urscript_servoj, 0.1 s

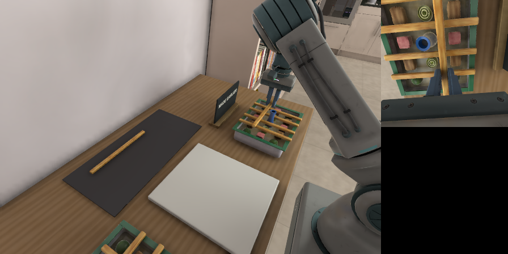R joints 12 49 -65 101 49 64 1, 349 -424 94, -1 0 -100, 100 -9 -1, 12. Torso joints 543. Base. Camera 278 387 537, 37 -70 -62, -87 -49 4
servoj([0.2161, 0.8600, -1.1301, 1.7599, 0.8625, 1.1147, 0.0196])
rq_move(227)
set_torso([0.543])
set_base([0.000, 0.000, 0.0000])

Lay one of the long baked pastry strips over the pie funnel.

servoj([0.2194, 0.8671, -1.1220, 1.7608, 0.8688, 1.1065, 0.0184])
rq_move(232)
